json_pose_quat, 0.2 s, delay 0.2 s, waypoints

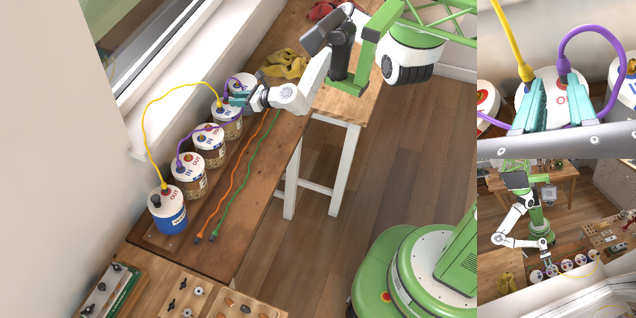R 837 119 987, 91 18 -37, 19 -98 -1, 28. Base. Camera 136 978 2041, 39 -48 -78, -81 -59 -5
{"arm": {"position": [0.837, 0.119, 0.987], "rotation": [0.057, -0.824, -0.075, -0.559], "gripper": 0.028}, "base": [0.000, 0.000, 0.000]}

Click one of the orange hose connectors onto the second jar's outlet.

{"arm": {"position": [0.777, 0.196, 0.980], "rotation": [0.033, -0.897, -0.043, -0.438]}}
